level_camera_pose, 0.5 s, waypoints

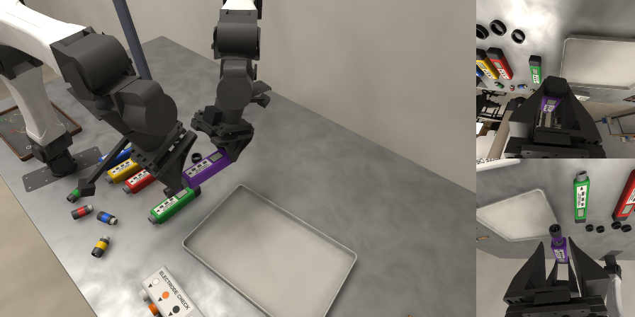R -136 455 376, 41 90 17, -68 18 71, 46. L -21 482 477, -28 91 -29, 68 -2 -73, 34. Camera 620, 0 72 69, 100 0 0
R466614344541590517432518571046 L495621369472591471568498427034

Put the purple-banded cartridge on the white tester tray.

R469620346541589517433518572046 L495621369472592471568498427024
